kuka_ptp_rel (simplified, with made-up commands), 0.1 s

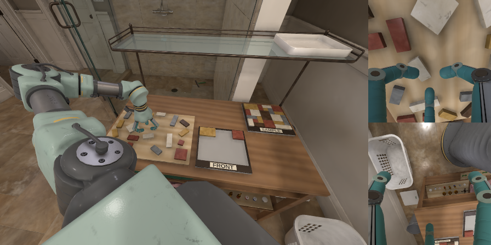R joints 91 59 -77 130 -124 125 118, 366 -264 234, 0 0 -100, 0 100 0, 142, tips 0 -82 147, 71 41 147, -71 41 147. L joints 64 99 -90 112 -120 75 54, 271 563 61, 3 4 -100, 50 86 5, 39, tips 0 28 133, 24 -14 132, -24 -14 133. Torso joints 323. Base. Head 47 46. Camera 78 60 620, 47 51 -72, 73 -68 0

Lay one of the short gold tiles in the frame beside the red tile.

R: PTP_REL {A1 -0.19, A2 0.02, A3 -0.07, A4 0.03, A5 -0.11, A6 -0.19, A7 0.08}
L: PTP_REL {A1 1.16, A2 2.09, A3 -2.38, A4 -3.27, A5 3.02, A6 -1.34, A7 -3.87}
L: GRIP(39.9)
SET_torso({t1 1.4})
